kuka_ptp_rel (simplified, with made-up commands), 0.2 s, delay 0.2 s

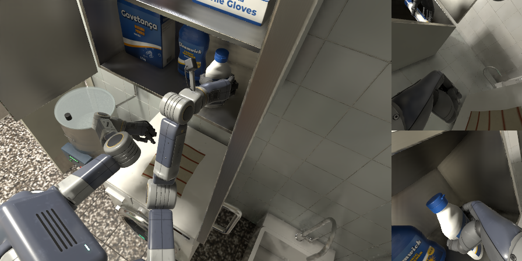R joints -34 96 10 59 -46 -82 88, 676 -12 685, 81 47 -34, 50 -86 0, 69, tips 14 11 124, 20 96 126, 3 95 126, -13 96 121, -28 93 107. L joints -10 99 119 77 -47 -111 -126, 573 190 280, 29 -55 -79, -37 70 -62, 0, tips 21 -44 80, 18 -47 124, 6 -44 74, -10 -40 66, -22 -39 60. Torso joints 684. Camera 100 -232 1187, 56 26 -79, 51 -86 8

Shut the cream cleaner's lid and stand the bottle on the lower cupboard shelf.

R: PTP_REL {A1 0.03, A2 -0.17, A3 0.03, A4 0.14, A5 0.05, A6 0.02, A7 -0.03}
R: GRIP(54.4)
L: PTP_REL {A1 0.04, A2 -0.03, A3 0.02, A4 -0.15, A5 0.01, A6 0.08, A7 0.08}
